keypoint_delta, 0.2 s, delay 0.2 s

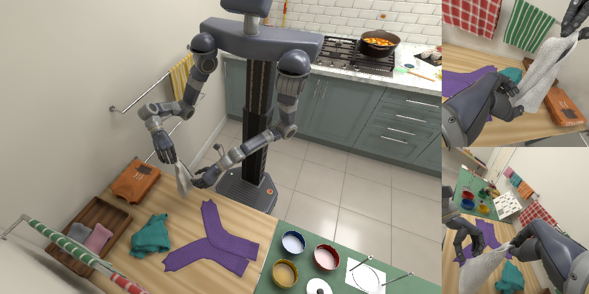R -251 757 607, 17 94 -30, 46 -34 -82, 0, tips 15 38 125, 20 51 126, 4 53 126, -13 47 122, -28 48 109. L -181 922 622, -80 54 26, 31 1 95, 29, tips 15 -25 124, 21 -69 125, 4 -69 125, -13 -69 122, -27 -71 109. Base. Camera 1899, -4 75 66, 100 6 0

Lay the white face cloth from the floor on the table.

R500500500t503524490i500486495m501493496r500500500l500500500 L490504507t499501500i500500500m500500500r500499500
